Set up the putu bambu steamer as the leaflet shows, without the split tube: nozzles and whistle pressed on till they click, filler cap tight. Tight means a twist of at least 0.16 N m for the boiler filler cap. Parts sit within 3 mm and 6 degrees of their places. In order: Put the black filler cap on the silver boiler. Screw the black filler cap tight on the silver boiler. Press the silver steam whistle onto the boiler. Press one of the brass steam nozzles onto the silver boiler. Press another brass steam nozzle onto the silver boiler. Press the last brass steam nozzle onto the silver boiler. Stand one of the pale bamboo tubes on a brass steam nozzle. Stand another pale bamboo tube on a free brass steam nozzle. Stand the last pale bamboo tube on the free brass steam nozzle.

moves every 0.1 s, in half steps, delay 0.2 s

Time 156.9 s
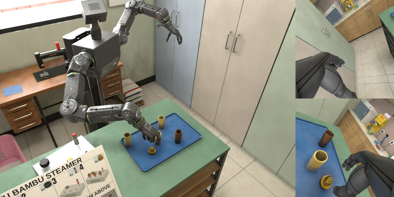C538 R505706431500600500596500471047t513509604i519569605m505568605r492534556l482533550e409673448 L548659617500600500411500545081t513510603i518411604m503410605r489410602l476412586e474616681

hold
hold
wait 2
R496498498
hold
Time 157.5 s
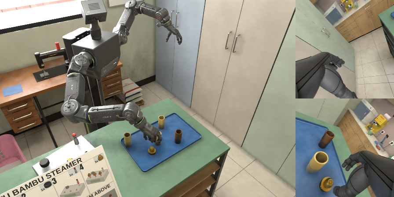C538 R506707431500600500596500471047t513509604i519569605m505568605r492534556l482533550e410673448 L548659617500600500411500545081t513510603i518411604m503410605r489410602l476412586e474616681

hold
hold
hold
R497520501
R497542501
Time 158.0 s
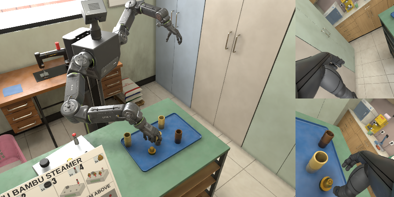C538 R506707430500600500596500471047t513509604i519569605m505568605r492534556l482533550e410673448 L548659617500600500411500545081t513510603i518411604m503410605r489410602l476412586e474616681

R497570501
R500586500
R500582500e502522510
R499564502
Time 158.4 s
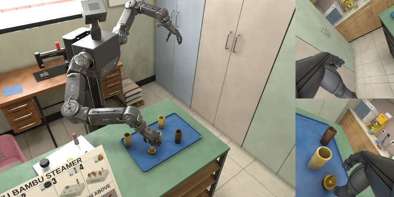C538 R506714430500600500596500471047t513509604i519569605m505568605r492534556l482533550e410675449 L548659617500600500411500545081t513510603i518411604m503410605r489410602l476412586e474616681

R497538501
hold
hold
hold
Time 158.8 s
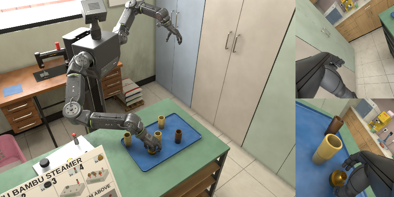C538 R506724430500600500596500471047t513509604i519569605m505568605r492534556l482533550e410678450 L548659617500600500411500545081t513510603i518411604m503410605r489410602l476412586e474616681

hold
Rt500504500i500497500m500498500
Rt500506500i500495500m500495500
hold
Rt500504500i500495500m500495500
Rt500504500i500495500m500496500
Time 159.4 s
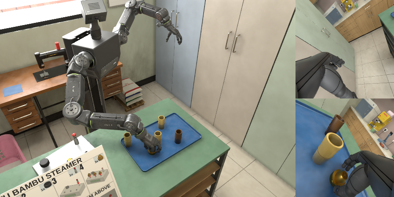C538 R506725430500600500596500471042t513512604i519567605m505567605r492534556l482533550e410678450 L548659617500600500411500545081t513510603i518411604m503410605r489410602l476412586e474616681

Rm500496500
Rt500503500i500496500m500496500
Rt500503500i500496500m500496500
Rt500503500i500496500m500496500
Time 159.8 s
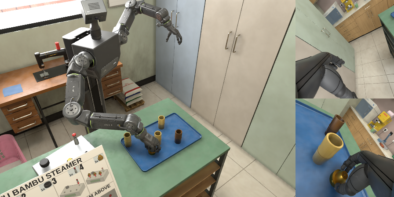C538 R506725430500600500596500471032t513516604i519562605m505562605r492534556l482533550e410678450 L548659617500600500411500545081t513510603i518411604m503410605r489410602l476412586e474616681

Rt500503500i500496500m500496500
Rt500503500i500496500m500496500
Rt500503500i500496500m500496500
Rt500506499i500498499m500498499
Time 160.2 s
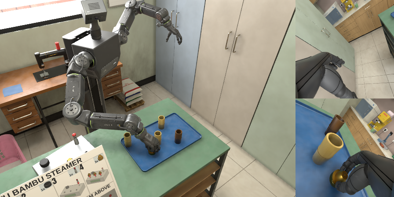C538 R506725430500600500596500471023t513520604i520556605m505555605r492534556l482533550e410678450 L548659617500600500411500545081t513510603i518411604m503410605r489410602l476412586e474616681

Rt501518495i499493498m500493497r500500498l500500498
Rt503529489i498487495m499488494
Rt503530488i498486495m499486494r500500497
R497496501t503530487i498484494m499484493l500500498
R491482500t503529488i498483494r500500498
R481464497r500500498l501500498
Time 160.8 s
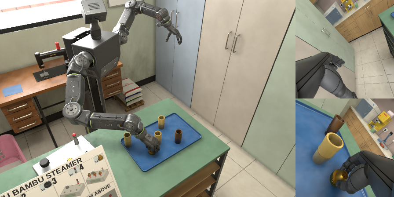C538 R506725430500600500596500471019t513523604i519555605m504554605r492534553l482533548e410678450 L548659617500600500411500545081t513510603i518411604m503410605r489410602l476412586e474616681

R451450491r500500498l501501498
R419444482
R391446477t503530487r500500498l500500498
R375450473
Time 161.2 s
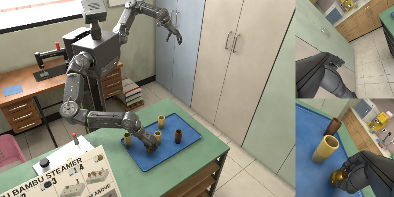C538 R502720430500600500596500471019t513523604i519554605m504554605r492534551l483534545e407676449 L548659617500600500411500545081t513510603i518411604m503410605r489410602l476412586e474616681

R368454473502500501500
R366456473r500501498l500501499
R366456473
R366456473
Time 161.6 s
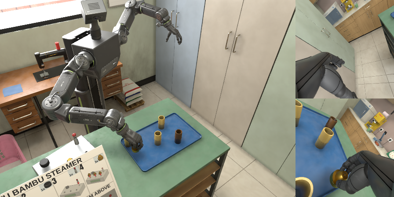C538 R482712425501600499596499471019t513523604i519554605m504554605r492534549l482534544e389666448 L548659617500600500411500545081t513510603i518411604m503410605r489410602l476412586e474616681

R367456472
R367454472e421382546
R367454472
R367454472t502530487r499501499
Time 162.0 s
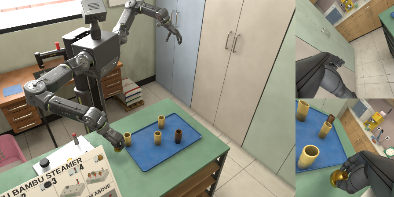C538 R461705421500600500596500471018t513523604i519554605m504554605r492535548l482535543e372646451 L548659617500600500411500545081t513510603i518411604m503410605r489410602l476412586e474616681

R367456472
R373460473
R394472479
R419482484
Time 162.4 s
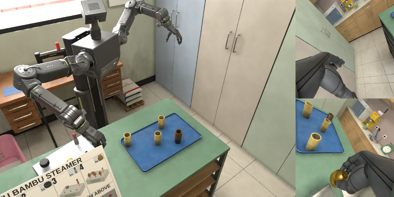C538 R440698417500600500596500471018t513523604i519554605m504554605r491535547l482535543e361631460 L548659617500600500411500545081t513510603i518411604m503410605r489410602l476412586e474616681

R451492491
hold
hold
hold
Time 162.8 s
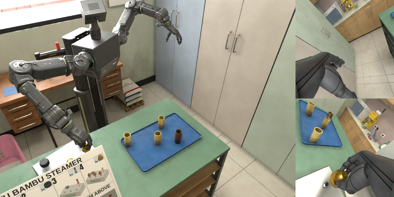C538 R427695414500600500596500471018t513523604i519554605m504554605r491535547l482535543e354628467 L547659617500600500411500545081t513510603i518411604m503410605r489410602l476412586e474616681

hold
R494514508
R491530513
R489544517
R491546513
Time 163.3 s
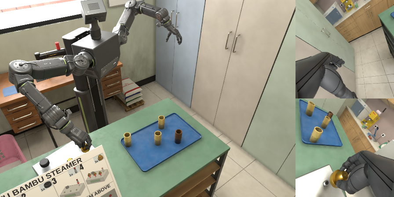C538 R427696414500600500596500471018t513523604i519554605m504554605r491535547l482535543e353628467 L548659617500600500411500545081t513510603i518411604m503410605r489410602l476412586e474616681

R496538509
R497530505
R498524504
R499520502
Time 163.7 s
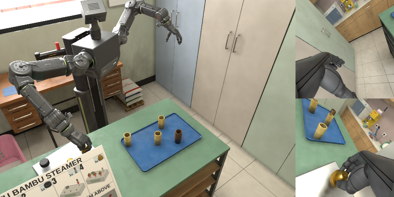C538 R426703416500600500596500471018t513523604i519554605m504554605r491535547l482535543e353630467 L548659617500600500411500545081t513510603i518411604m503410605r489410602l476412586e474616681

R499522502
R497524501
R497524501
R498518499
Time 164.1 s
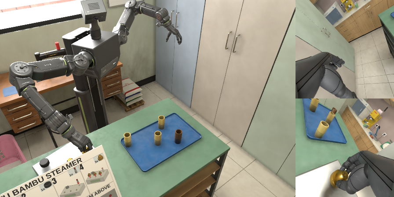C538 R426706417500600500596500471018t512523604i519554605m504554605r491535547l482535543e354631466 L548659617500600500411500545081t513510603i518411604m503410605r489410602l476412586e474616681

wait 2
R498512499t501516495i499492498m501492497
R498508499t500501500i500499500m500499500
R498506499t500499500i500501500m500501500
R498504499t500499500i500502500m499502500
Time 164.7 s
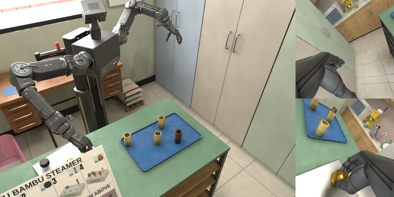C538 R426707417500600499596499471019t512522604i519554605m504554605r491535547l482535543e354631466 L548659617500600500411500545081t513510603i518411604m503410605r489410602l476412586e474616681

R497500501t500499500i500503500m500502500
R497498501t500498499i500504500m500503500
R498496499t500492500i500511501m501510501r500500502l500500501
R500490500t501487500i500518500m501517500r500499503l501498503
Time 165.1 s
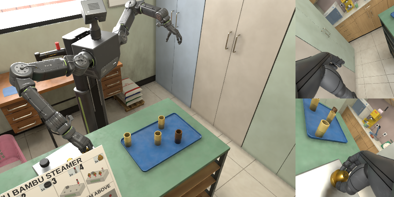C538 R426707417500600500596500471023t512520604i520556605m503556605r491535547l482535543e354631466 L548659617500600500411500545081t513510603i518411604m503410605r489410602l476412586e474616681

R501474503t501488501i500516500m501517500r500499506l500498505
R505458507i500508500m501509500l500499502
R525442526500502500500i500501500m501502500l500500501
R551436546r500499502l500500501
